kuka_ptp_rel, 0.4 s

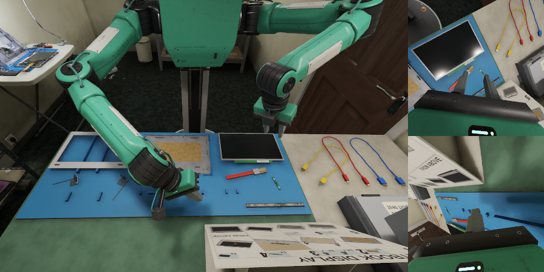R joints 77 26 -89 65 -70 58 -146, 738 -67 97, 5 58 -81, -7 -81 -58, 0. L joints 106 31 -112 98 -84 93 18, 591 200 217, -4 32 -95, 71 68 19, 38. Torso joints 714. Base. Camera 989 -106 640, -68 12 -72, 13 99 5

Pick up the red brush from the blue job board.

R: GRIP(1.2)
L: PTP_REL {A1 -1.66, A2 -5.29, A3 -3.31, A4 -3.51, A5 -0.77, A6 -0.55, A7 30.70}
